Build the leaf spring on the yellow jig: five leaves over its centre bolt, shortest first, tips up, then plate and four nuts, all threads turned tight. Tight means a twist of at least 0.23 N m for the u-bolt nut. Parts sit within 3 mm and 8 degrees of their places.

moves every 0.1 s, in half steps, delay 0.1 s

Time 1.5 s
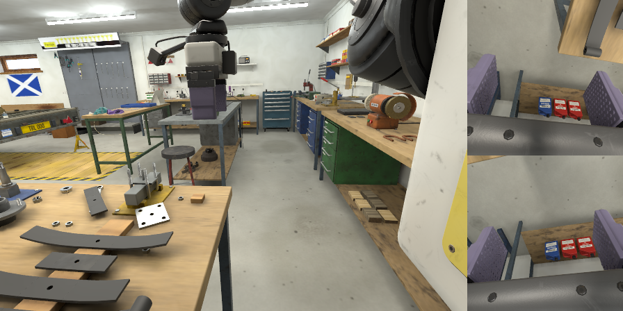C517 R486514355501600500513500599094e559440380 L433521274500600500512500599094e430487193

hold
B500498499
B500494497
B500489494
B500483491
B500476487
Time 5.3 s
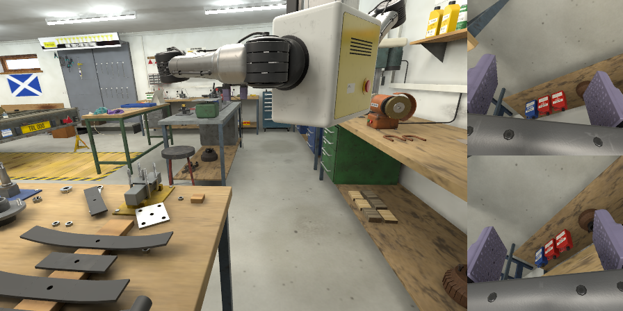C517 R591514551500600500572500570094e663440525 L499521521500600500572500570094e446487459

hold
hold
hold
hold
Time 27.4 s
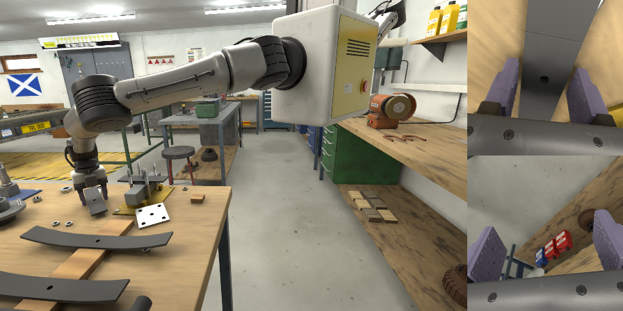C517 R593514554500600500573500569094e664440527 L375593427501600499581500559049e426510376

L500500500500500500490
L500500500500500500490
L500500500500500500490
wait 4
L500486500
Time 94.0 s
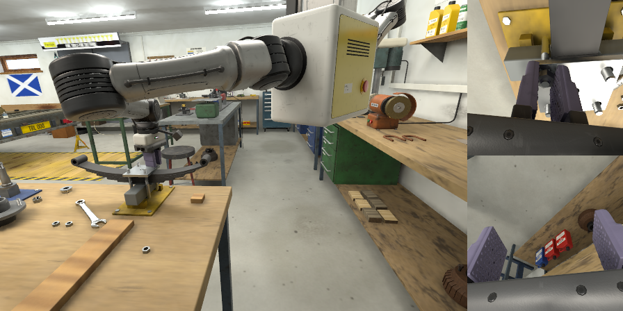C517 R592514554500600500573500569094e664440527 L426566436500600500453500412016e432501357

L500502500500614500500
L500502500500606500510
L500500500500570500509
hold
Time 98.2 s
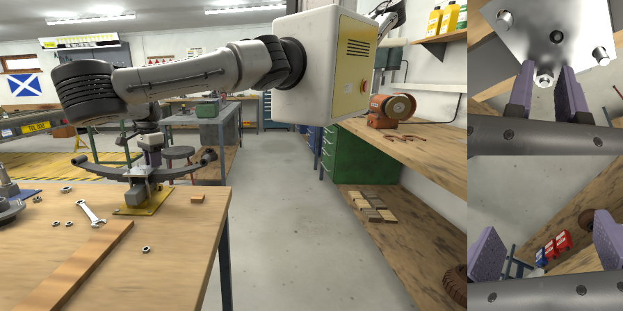C517 R593514554501600500573500569094e664440527 L426566436500600500429500571024e433503357

hold
hold
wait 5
L498500500500546500500
L498500500500590500500
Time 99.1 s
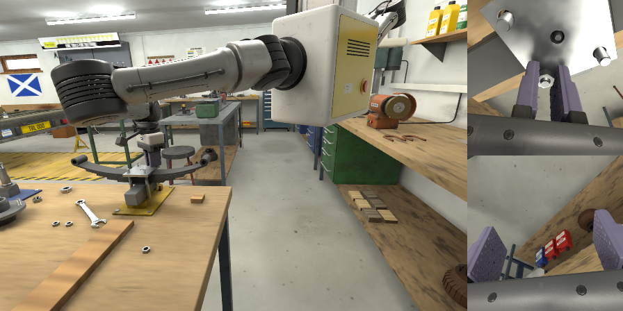C517 R593514554501600500573500569094e664440527 L426566436500600500429500571016e433503357

L498500502500612500500
L498500502500614500500
L498500502500614500500
L498500502500614500500e498492502
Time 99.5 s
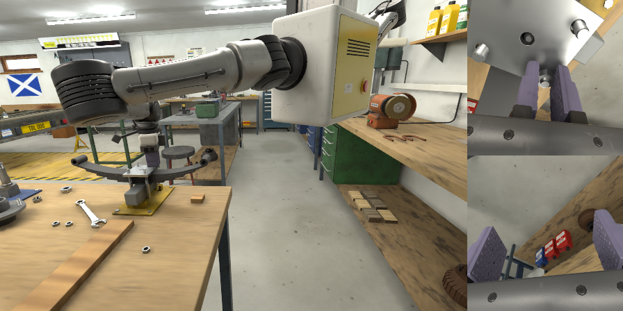C517 R593514554501600500573500569094e664440527 L426566436500600500491500600016e433503356

L498500502500614500500
L498500502500614500500
L498500502500614500500
L498500502500614500500
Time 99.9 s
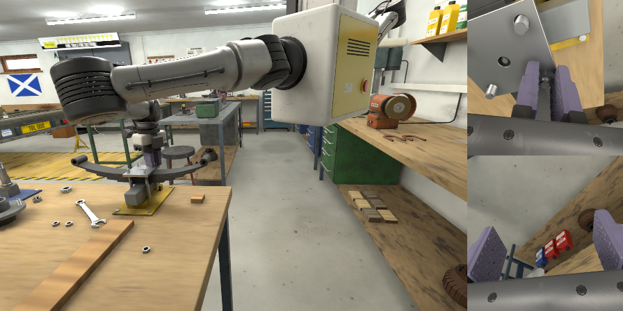C517 R593514554501600500573500569094e664440527 L426566436500600500566500575016e433502357

L498500502500614500500
L498500502500614500500
L498500502500614500500
L498500502500614500500e498494504
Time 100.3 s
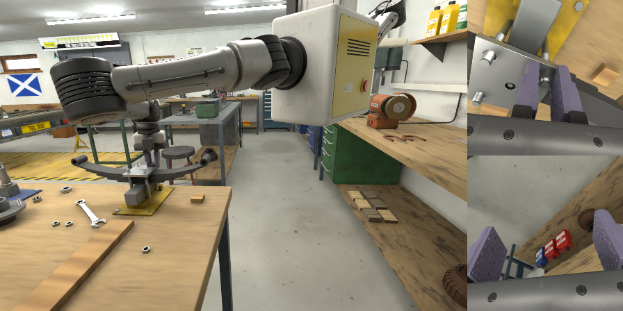C517 R593514554501600500573500569094e664440527 L426566436500600500599500515016e433503356

L498500502500614500500
L498500502500616500500
L500500502500616500500
L500500502500614500500
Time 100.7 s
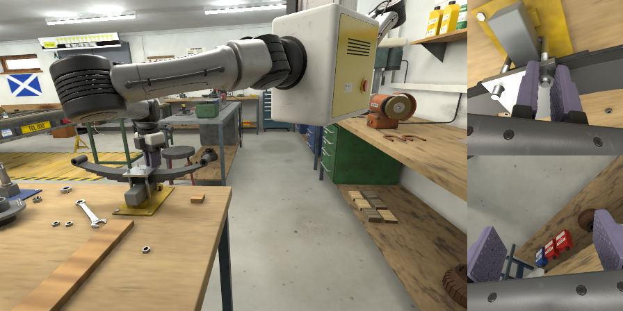C517 R593514554501600500573500569094e664440527 L426566436500600500573500431016e432502357

L500500502500614500500
L500500502500614500500
L500500502500614500500
L500500502500614500500e498494502
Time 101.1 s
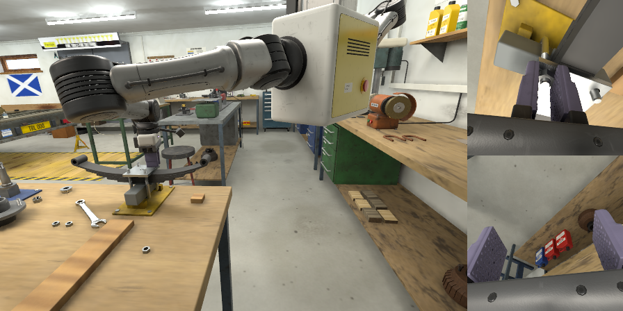C517 R593514554501600500573500569094e664440527 L426566436500600500501500400016e432502357

L500500502500614500500
L500500502500614500500
L500500502500614500500
L500500500500608500510
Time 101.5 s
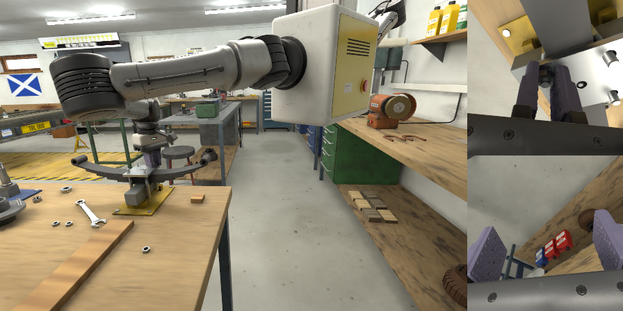C517 R593514554501600500573500569094e664440527 L426566436500600500428500430016e432501357

L500500500500570500509
L498500500500528500500
hold
hold
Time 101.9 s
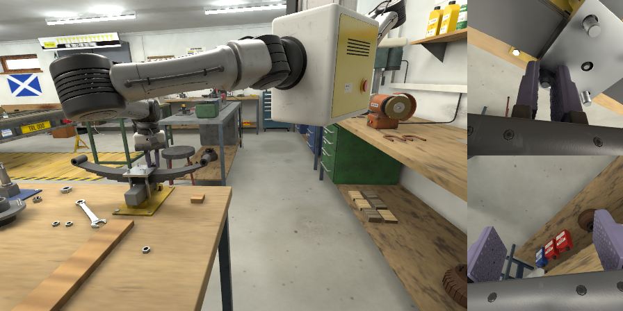C517 R593514554501600500573500569094e664440527 L426566436500600500403500474016e432501357

L500500500
L502500500500492500500
L502500500500454500500
L500500500500410500500e498494504
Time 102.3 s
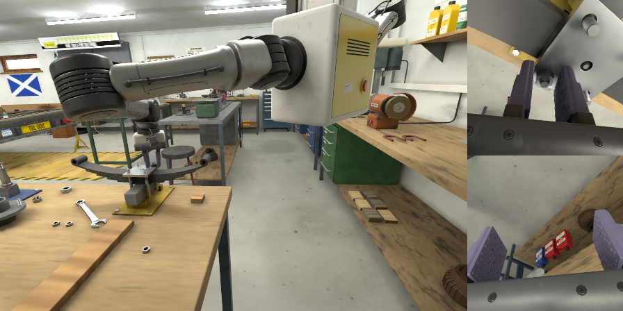C517 R593514554501600500573500569094e664440527 L426566436500600500404500473025e432501357

L500500500500386500500
L498500500500382500500
L500500500500382500500
L500500500500382500500
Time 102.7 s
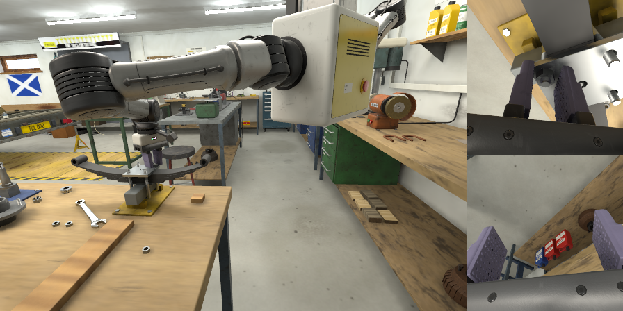C517 R592514554500600500573500569094e664440527 L426566436500600500445500417025e432501357

L500500500500382500500
L500500500500380500500
L500500500500380500500
L500500500500388502500
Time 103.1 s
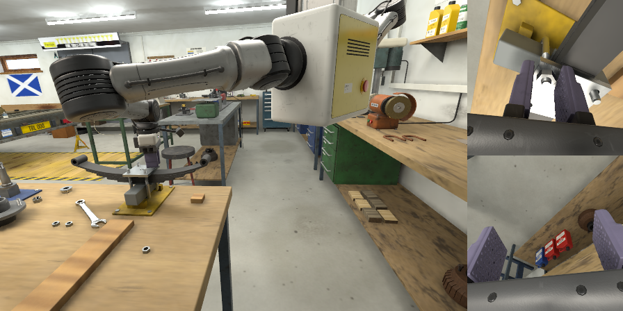C517 R593514554500600500573500569094e664440527 L426566436500600500525500403025e432502357

L500500500500428500500
L500500500500472500500
hold
L500500500500500500475
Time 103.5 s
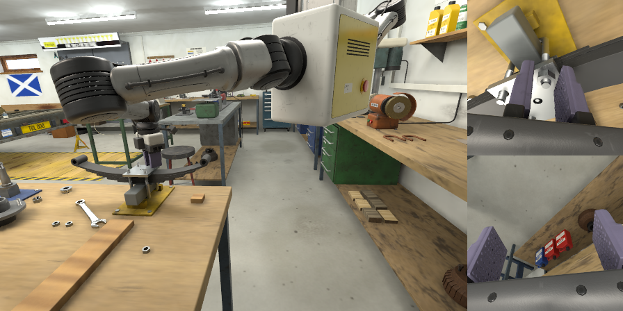C517 R593514554501600500573500569094e664440527 L426566436500600500571500429025e432502357

hold
hold
hold
hold
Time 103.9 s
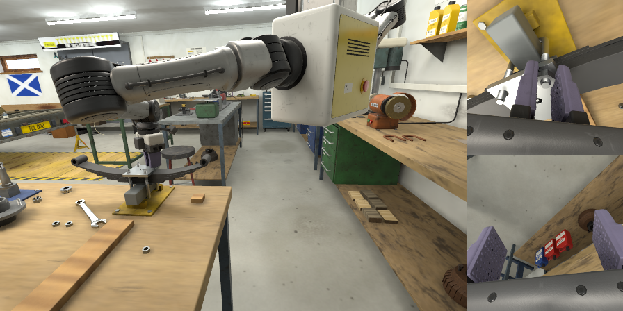C517 R593514554501600500573500569094e664440527 L426566436500600500571500429017e432502357

hold
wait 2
L498500502500546500500
L498500502500592500500e498494502
L498500502500616500500
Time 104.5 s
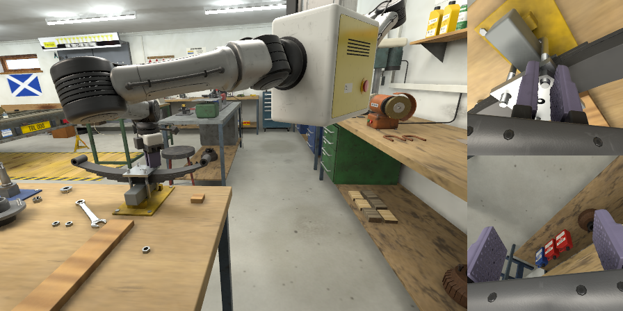C517 R593514554501600500573500569094e664440527 L426566436500600500555500417016e432502357

L498500502500618500500
L498500502500620500500
L498500502500620500500
L498500502500618500500
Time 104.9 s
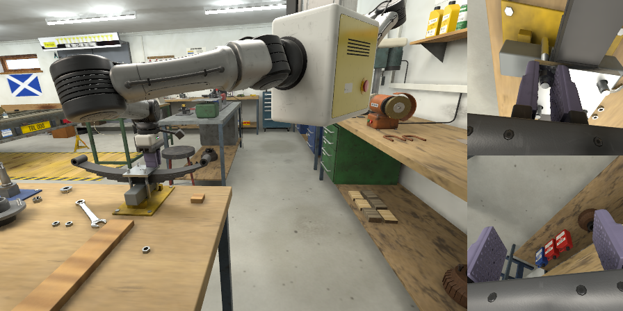C517 R593514554501600500573500569094e664440527 L426566436500600500476500403016e432502357

L498500502500618500500
L498500502500620500500e498492500
L498500502500612500512
L498500502500574500500
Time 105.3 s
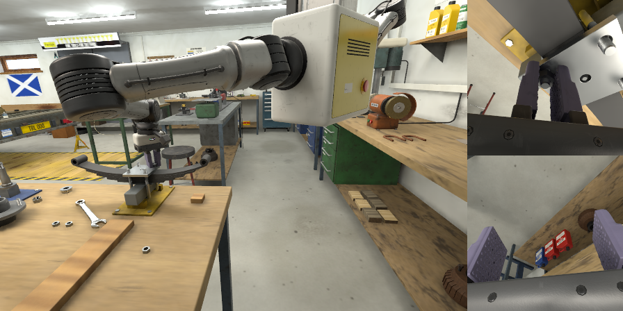C517 R593514554501600500573500569094e664440527 L426567436500600500413500451016e432501357

L498500502500532500500
hold
hold
hold
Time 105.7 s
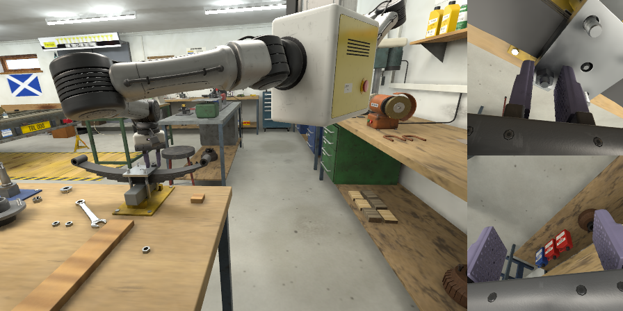C517 R592514554500600500573500569094e664440527 L426566436500600499404500472028e432501357

hold
hold
L500484500
L500470498
L492462494500490500500
